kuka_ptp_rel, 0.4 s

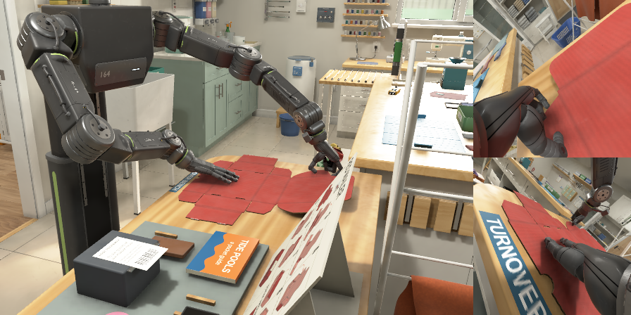R joints 46 15 -105 100 -6 -54 78, 354 115 -27, 12 15 -98, 74 64 19, 40, tips 57 75 70, 29 123 78, 5 132 81, -19 125 78, -42 104 69. L joints 69 34 -98 48 66 -46 56, 643 331 11, -17 -8 -98, -88 -43 19, 29, tips 13 -10 91, 13 -68 91, 5 -37 62, -8 -34 55, -18 -33 50. Torso joints 815. Base. Camera 1118 -887 535, -52 78 -34, 83 56 2

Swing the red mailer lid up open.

R: PTP_REL {A1 -0.05, A2 -0.11, A3 0.02, A4 -0.38, A5 0.03, A6 0.28, A7 0.00}
R: GRIP(46.9)
R: SET_thumb({thumb_x -2.1, thumb_y 1.3, thumb_z 0.3})
L: PTP_REL {A1 -0.30, A2 0.31, A3 -0.25, A4 2.17, A5 -1.68, A6 -0.42, A7 2.36}
L: GRIP(28.9)
